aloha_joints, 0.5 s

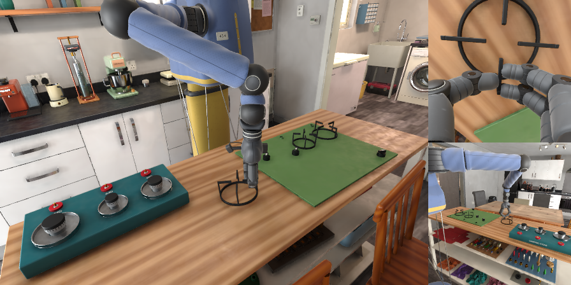R joints 98 48 -121 95 -64 3 -5, 774 -389 64, -1 0 -100, -79 61 0, 0, tips 0 -11 158, 15 10 161, -15 10 159. Torso joints 832. Base. Camera 1282 -838 584, -76 46 -47, 55 83 -7
[1.704, 0.829, -2.118, 1.662, -1.123, 0.045, -0.093, 0.00, 0.000, -0.011, 0.158, 0.015, 0.010, 0.161, -0.015, 0.010, 0.159, 0.832, 0.000, 0.000, 0.000]

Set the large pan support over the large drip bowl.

[1.717, 0.833, -2.112, 1.668, -1.141, 0.053, -0.091, 0.00, 0.000, 0.001, 0.150, 0.015, -0.002, 0.153, -0.015, 0.000, 0.154, 0.832, 0.000, 0.000, 0.000]
